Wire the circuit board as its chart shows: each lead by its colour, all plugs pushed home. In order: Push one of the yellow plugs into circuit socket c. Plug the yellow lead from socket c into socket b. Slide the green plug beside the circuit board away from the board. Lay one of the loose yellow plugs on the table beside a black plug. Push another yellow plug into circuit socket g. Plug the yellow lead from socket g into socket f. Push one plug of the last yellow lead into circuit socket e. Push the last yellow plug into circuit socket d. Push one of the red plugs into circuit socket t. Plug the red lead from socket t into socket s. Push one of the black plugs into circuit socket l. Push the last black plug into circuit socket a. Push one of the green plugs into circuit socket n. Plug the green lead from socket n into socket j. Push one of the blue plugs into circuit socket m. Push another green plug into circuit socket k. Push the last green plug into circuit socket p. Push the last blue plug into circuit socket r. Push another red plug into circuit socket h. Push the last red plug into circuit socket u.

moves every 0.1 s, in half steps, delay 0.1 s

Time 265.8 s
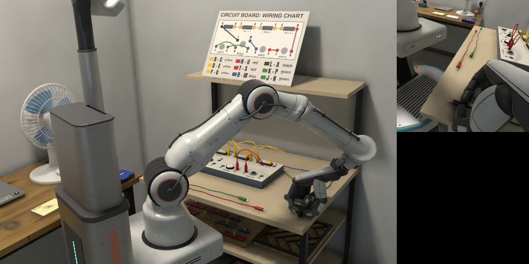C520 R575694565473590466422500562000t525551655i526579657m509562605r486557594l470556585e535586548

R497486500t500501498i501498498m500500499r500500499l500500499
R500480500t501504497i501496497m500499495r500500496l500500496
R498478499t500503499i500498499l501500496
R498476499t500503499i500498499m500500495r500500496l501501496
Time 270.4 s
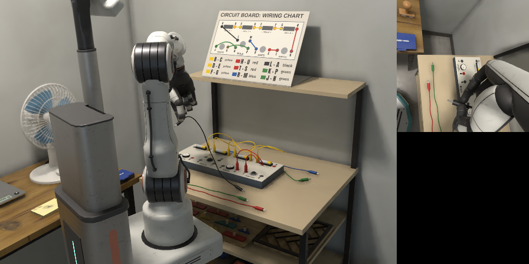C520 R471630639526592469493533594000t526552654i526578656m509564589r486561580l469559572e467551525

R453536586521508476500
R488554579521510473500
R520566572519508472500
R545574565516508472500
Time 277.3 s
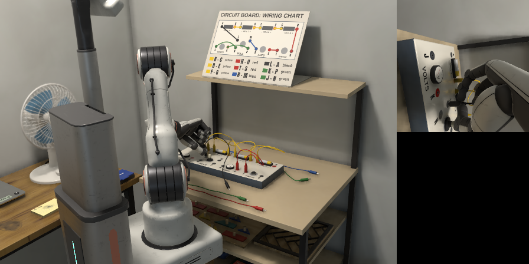C520 R500677679572570499518484597000t522553654i534578656m509562599r486557588l470557579e461561573

R501516496t506520489m500500496r500501496l500501497
R501516498t508520490m500500496r500501496l500501497
R503518497m500500496r500501496l500501497
R504514498t509520489m500500496r500501496l500501497
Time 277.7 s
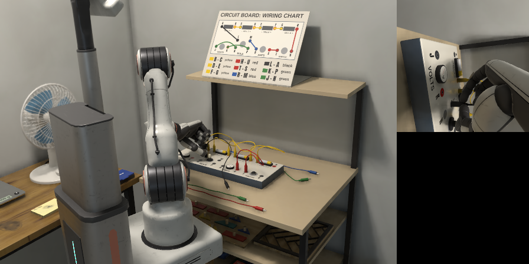C520 R500679678572570499517484597000t520554654i528578656m509562593r486558583l469558575e461562574

R504516498
Rt510520489m500502497r499502498l500501498
Rt507519490r499502498
hold
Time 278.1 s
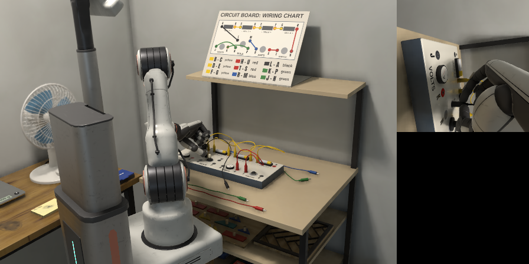C520 R500679678572570499517484597000t520553653i528578656m509563589r486560580l469560573e461562574

hold
hold
R505506497t504510496i500490495
R505498497t501500500i500499500
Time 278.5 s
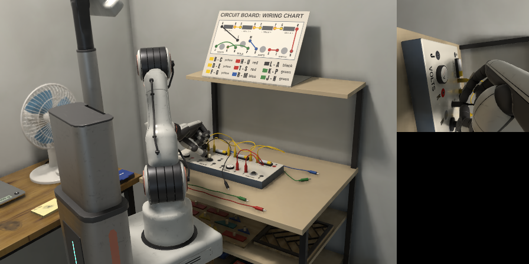C520 R500679678571570499517484597000t519553654i528578656m509564589r486560580l469560572e461562574

R503496497t500499500i500501500
R501494496t500498500i501502500
R495484496t500498500i500502500
R489472498t500497500i500502500
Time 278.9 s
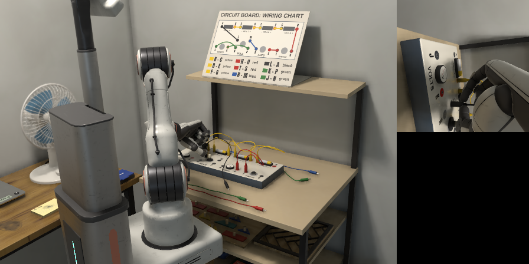C520 R499677678572570498517484597000t519551654i528580656m509564589r486560580l469560572e461562573

R479460500t502495500i499507500m500499506r500500504l501497503
R474454499t503496500i498506500m500498510r500498505l500498504
R483466498t504497500m500498511r500496506l501497508
Rt503499501i498502501m500500508r500498508l500500505
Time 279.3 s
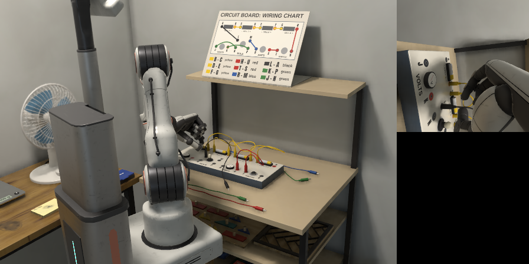C520 R495669678572570499517484597006t523546654i526587656m509561600r486557586l469556579e460559568

Rm500500506r500500506l501500503
Rr500501505l501500502
R497496497500498500500r500500503l501500502
R483482498500492503500m500501501r500500503l500500502
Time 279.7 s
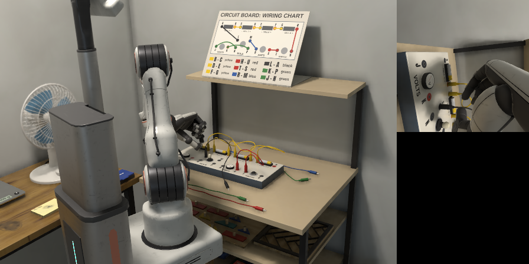C520 R495669678572570499517484597007t524546655i525588657m509561604r486558592l470556582e460559568

R466464500500484506500l500500502
R453450499498472509500r500500501
R452452498497462510500l501499501
R467470495495456512500l501499501
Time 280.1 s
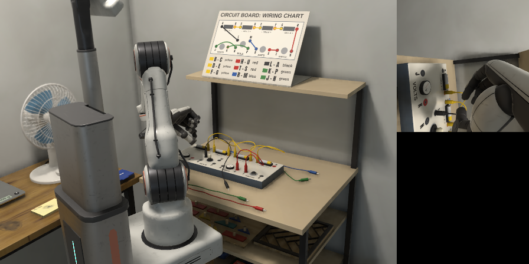C520 R486661679567573511498486599008t524546655i525588657m509562605r486557594l469556584e462555556

R484490491494454513500
R499506486491452513500
R506512481488452511500
R510510479489464509500
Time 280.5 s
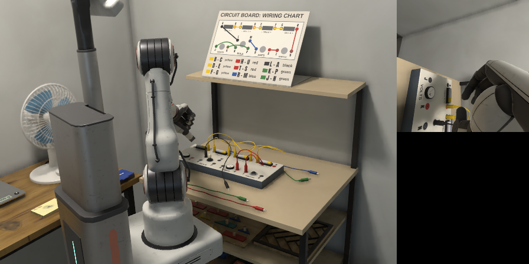C520 R483661678555579528465492593008t524546655i525588657m509562605r486557594l470555584e466552545

R510506482491476508500
R510506485492480506500
R509504489495480506500
R512506484491476508500
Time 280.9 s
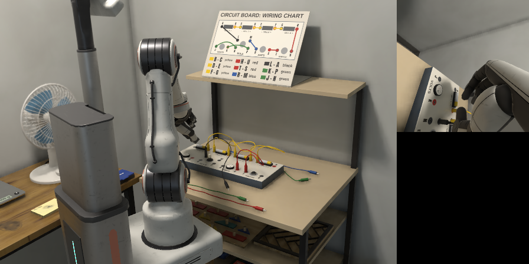C520 R484662675547582532449495586008t524546655i525588657m509562605r486557594l470555584e468552542

R518508470484466507500
R525508458478460507500
R529504457477458509500
R532504454475458508500
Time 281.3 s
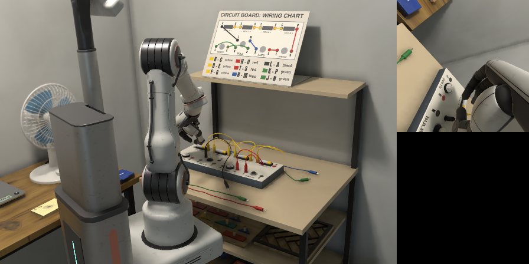C520 R489664666531590532424504564008t524546655i525588657m509562605r486557594l470555584e470552542

R533502449474458506500
R533500446472458505500
R535502443469458505500
R537506445469460505500
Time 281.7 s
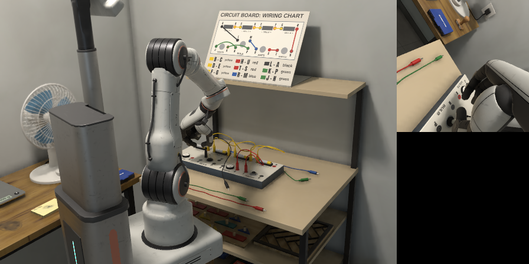C520 R494665656520595524408510539008t524546655i525588657m509562605r486557594l470555584e475553548

R537508445468460504500
R536514446469460502500
R534522448469460502500
R532530451468460504500
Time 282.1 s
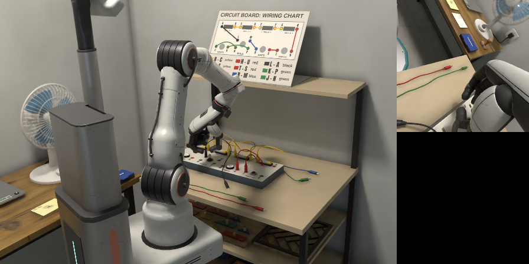C520 R502669642512599506401512502008t524546655i525588657m509562605r486557594l470555584e481557558

R527538457468460504500
R524544460469460502500
R521546463469458502500
R522540469470462501500
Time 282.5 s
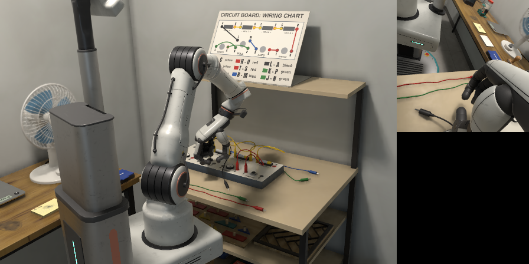C520 R506676633510599490404507473008t524546655i525588657m509562605r486557594l470555584e488564572

R521538473472466502500
R518528479477472502500
R509514489
hold
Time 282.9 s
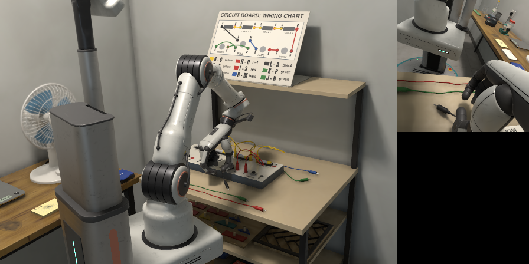C520 R510682629511597477411500455008t524546655i525588657m509562605r486557594l470555584e491571582

hold
hold
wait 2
R497500497
hold
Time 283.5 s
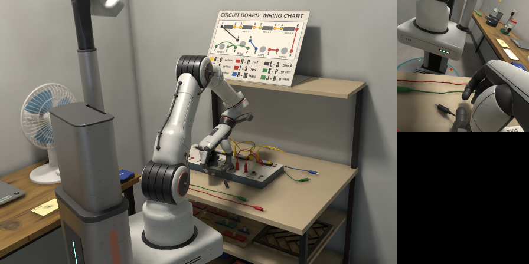C520 R510682629512597477411501455008t524546655i525588657m509562605r486557594l470555584e491571582

hold
hold
R505500491503512500500t500498500i499502500
R512502484504526501500
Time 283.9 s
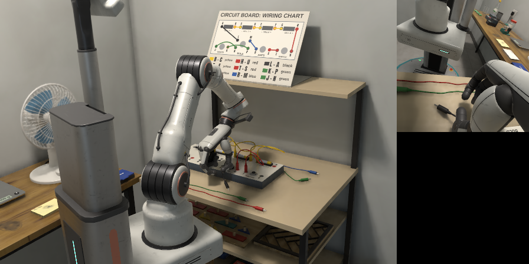C520 R510683628511597477409501458008t524546655i525589657m509562605r486557594l470555584e491570581

R516504482507530501500
R514508483509530502500
R513512485509532502500
R513516485507532501500
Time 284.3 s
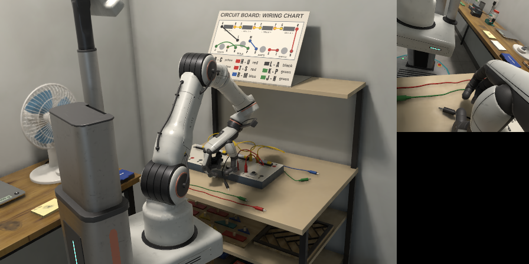C520 R513685625505598480402501481011t524544655i524590657m509562605r486557594l470555584e494568575

R512516486507530501500
R509516487507530501500
R509516487507530501500
R509516489507528501500
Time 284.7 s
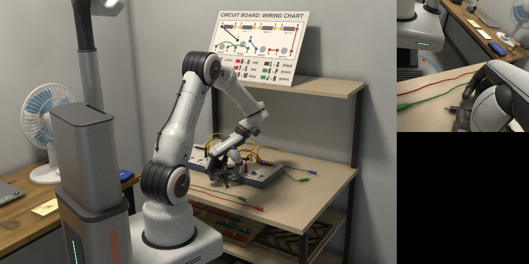C520 R515690623500599485400501507011t524544655i524590657m509562605r486557594l470555584e497566571

R507518492504518501500
R501522496
R500520497
R500512497
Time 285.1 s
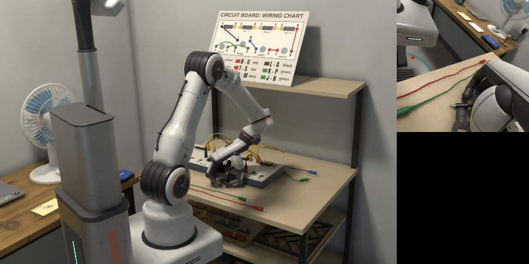C520 R515694622498599486401500512011t524544655i525590657m509562605r486557594l470555584e499567570

hold
Rt500499500l500500501
Rt500505500i500495500
hold
hold
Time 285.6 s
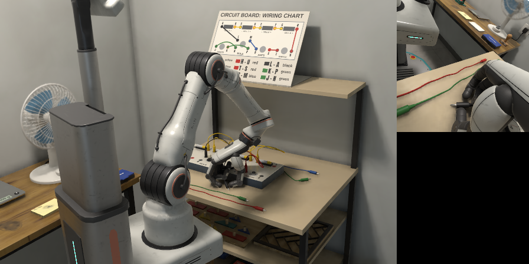C520 R515694622498599486401500512007t524546654i525588656m509562605r486557594l470555585e499567570

Ri500495500
Rt500501500
Rt500502500i500495500
Rt500503500i500495500
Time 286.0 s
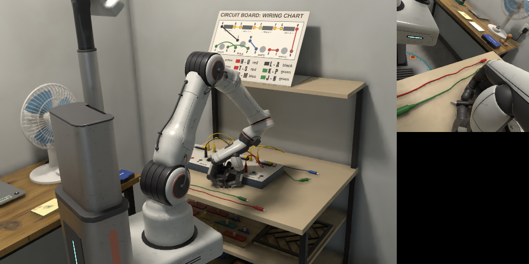C520 R515694622498599486401500512001t524550654i525583656m509562605r486557594l470555585e499567570

hold
Rt501504498i501495498m500500499r500500499l501500499
Rt501510496i502490495m500500495r500500496l501500496
Rt502515493i503486492
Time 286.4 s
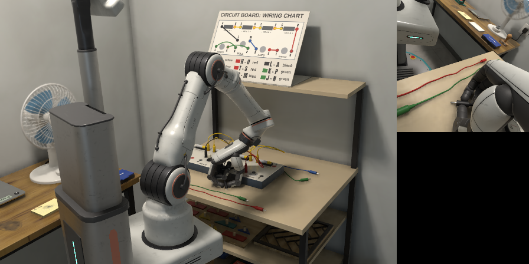C520 R515694622498599486401500512000t525551654i526581656m509562604r486557593l470555584e499567570

Rm500500495r500500496l501501496
Rm500500496r500500496l501501496
R500500497m500500496r500500496
R495498490500498500500m500500496r500501496l500501497
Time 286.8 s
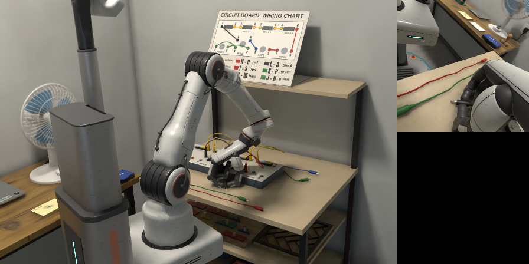C520 R515694622499599486401500512000t525553653i527580656m509562597r486557587l470557578e499567570

R492498482m500500496r500501496l500501497
R490498475500496500500t501512495i502488494m500500496r500501496l500501497
R491496477500496500500t501507497i501492497m500500496r500501496l500501497
R493498486t500505498i500494498m500501496r499501496l500501497
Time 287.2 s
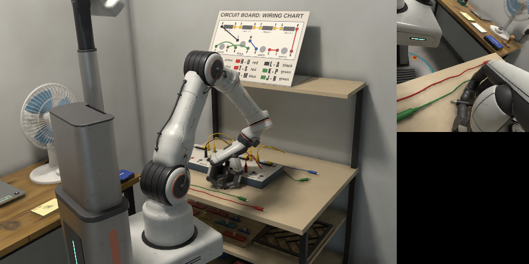C520 R514694619499599486400500510000t525553654i526580656m509562592r486558583l470558575e497565568

R497498495r499501497
Ri501494497m500502498r499502498l500501498
Rl500501499
hold
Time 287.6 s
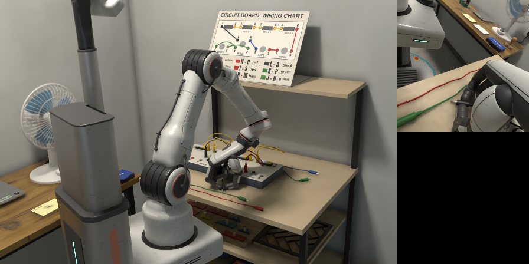C520 R513694618499599486400500509000t525552654i526580656m509564589r486560579l469560572e497565568

Rt500503499i501496498
Rt500501500i500499500m500499500r500499500
Rt500499500i500501500
Rt500499500i500502500
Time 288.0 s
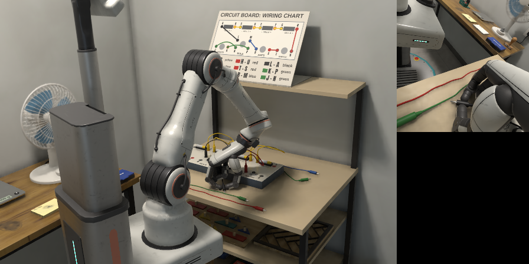C520 R513694618499599486400500509000t525551654i526581657m509564588r486559579l468560572e497565568

Rt500498500i500502500
Rt500497500i500503500
Rt500494500i499506500m500499505r500499503l500499502
Ri499507500m500499508r500498508l501497507
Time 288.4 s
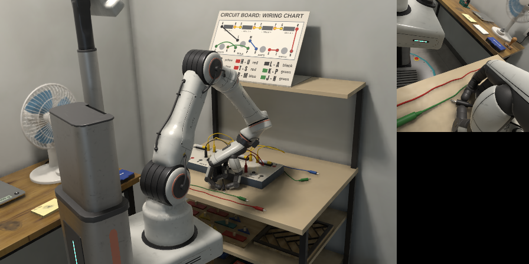C520 R513694618499599486400500509007t525546654i525586656m509563591r486558581l468559573e497565568

Rt500497500m500501510r500499507l502495506
Ri499503500m500500509r500499504l501499505
Rm500499508r500500503l500500504
Rm500500503r500500503l501500505
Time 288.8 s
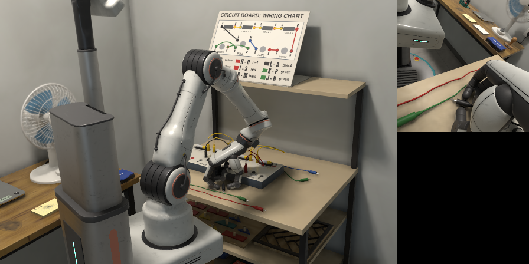C520 R513694618499599486400500509010t525544654i525590656m509562602r486557587l469556580e497565568

R500494497t500501500m500500504r500500506l501499505
R500484497t500504499i500497499m500500501r500500504l501500502
R500474503t500507498i501494498m500500497r500501499l500501497
R501468514t500500501i500499500m499500501r500500501l500500501
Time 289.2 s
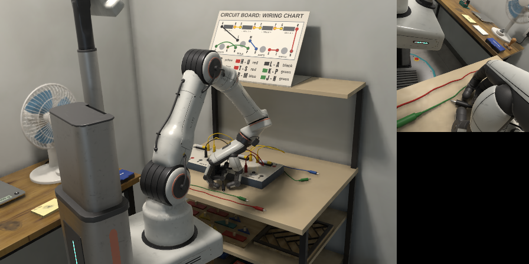C520 R513690619499599486400500509004t525549653i525587655m509562602r486558591l469556582e496564567

R502466528t500499500i500499500l500499501
R503472537t500497501i500501501l500500502
R503482534m500500501r500500501l501500501
R500492518t500499501
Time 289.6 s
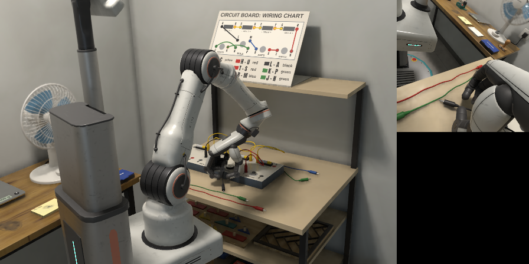C520 R514685625499599486400501509007t524547654i525588656m509562605r486557593l469556584e496565569

hold
R500498497
hold
hold
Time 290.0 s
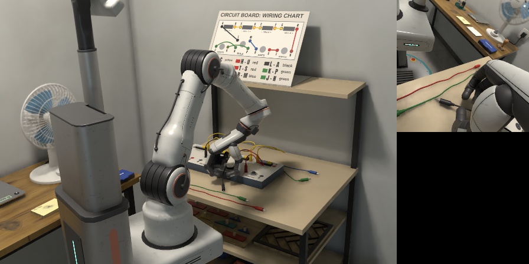C520 R514685626499599486400500509008t524546655i525588656m509562605r486557594l470555585e496565569

R496502489490494499500
R493508481479486500500
R491514479473484501500
R493520481472484499500
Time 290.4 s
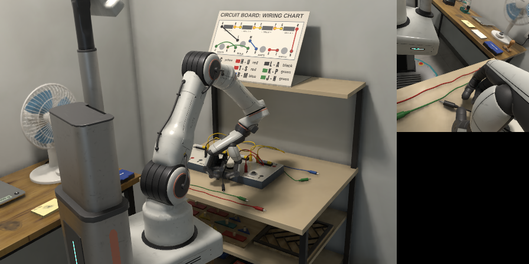C520 R513687622500596473400501501008t524546655i525588656m509562605r486557594l470555585e497568574

R493522484472484499500
R495522485474486499500
R495522490484492500500
R498522493
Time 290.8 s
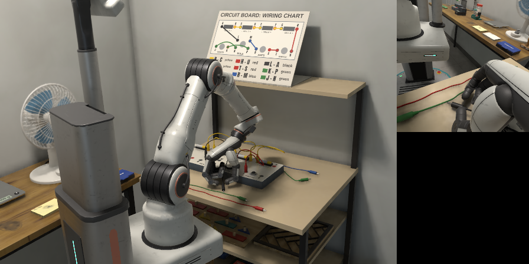C520 R512692619504590457400500491008t524546655i525588656m509562605r486557594l470555585e498575583

R501518496
R500512497
hold
R498504499
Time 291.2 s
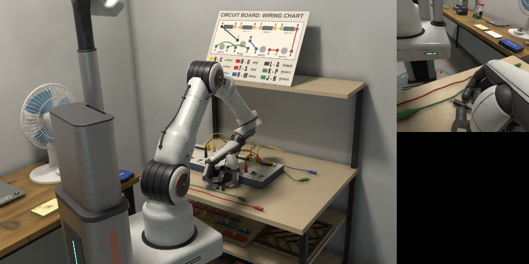C520 R512694619504590457400501491007t525546654i525588656m509562605r486557594l470555585e499576584

R498504499500500500500t499504501i500496501
hold
Ri500496501
Rt499503500i500495500
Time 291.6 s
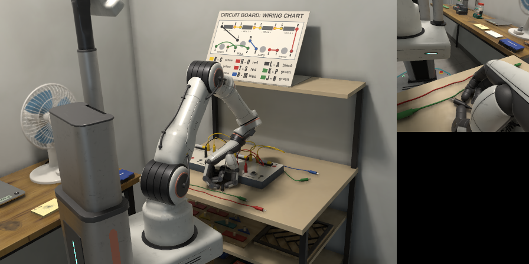C520 R512694619505590457400501491002t526549655i526584656m509562605r486557594l470555585e499576584

hold
Rt498503500i500495500
R498500496t499500500i500499500
R498496496t499503499i501497499m500500498r500500498l500500498
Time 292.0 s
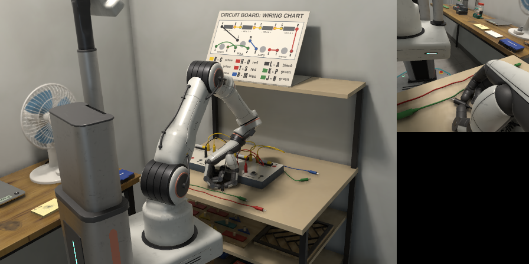C520 R512694619505590457400501491000t525551655i526581657m509561605r486557594l470555585e499576584

R500490497t500506497i501494497m500500495r500500496l501500496
R500482497r500500496
R498478499t500503499i500496499m500500495r500500496l501501496
R498476499i500497499m500500496r500500496l501501496
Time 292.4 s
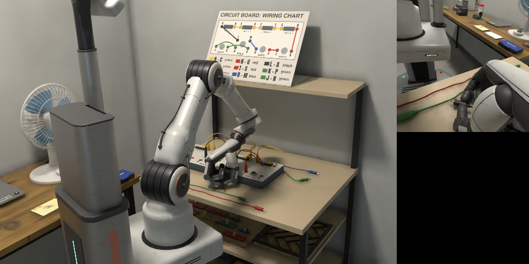C520 R512691619504590457400501491000t525552654i526579656m509562600r486557589l470556581e498575583

R500474497m500500496r500500496
R500474497m500500496r500501496l500501497
R500480497m500501496l500501497
R500490497
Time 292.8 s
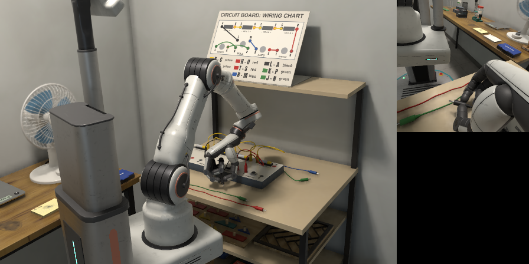C520 R512686619504590457400501491000t524551654i526580657m509562594r486557584l470557576e497573581

Rr499502498l500501499
hold
hold
R491478508507508498500m500500499r500501499l500500499
R479456519517516496500m500501498r500501498
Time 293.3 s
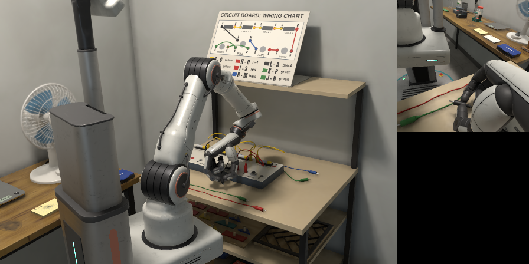C520 R510683621504591460400502496000t524551654i526580657m509563593r486559582l469558575e496572580

R470436529525524492500t501504499i501496498r500501498
R466432539529530491500t501505498i501495497m500501498l501501499
R466434552535532490500t501504499i501496498r500501498l501501499
R464442564536534492500t501504498i501495498l500501499
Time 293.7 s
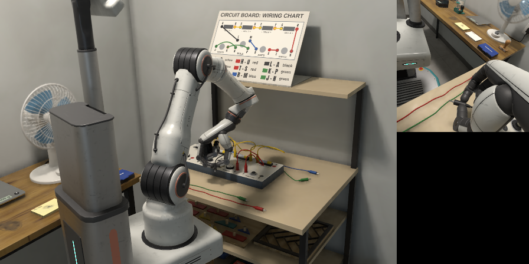C520 R504671630504597478401508515000t524552654i526579656m509564590r486560581l469559573e488561566

R459458573536534492500t501505497i501495497m500500499l500500499
R452474580536536492500t501506497i501494497
R450486586538536490500t501507497i501493496
R450494586538536490500t500508497i501492496
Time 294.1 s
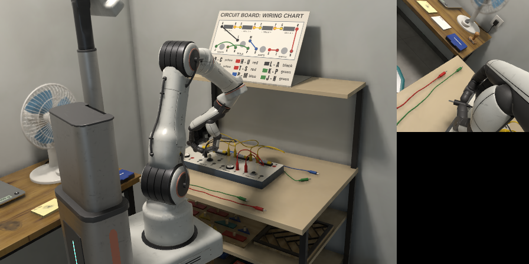C520 R494665649509600501410507542000t525552654i526579656m509564589r486561580l469559572e479555555

R450498586538534490500t501508497r499501499
R450498586538536490500
R454498581536536489500
R455498580535536487500
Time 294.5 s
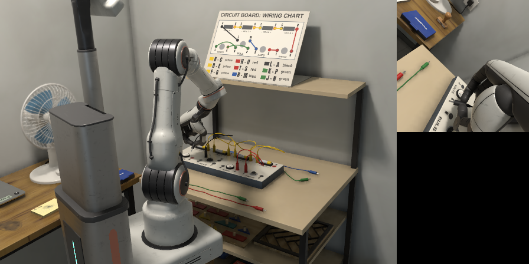C520 R484665669519596522425500566000t524552654i526579656m509564589r485561579l469559572e473553551

R457498574532536488500
R461498567529534488500
R475498544520524489500
R488496526512516492500
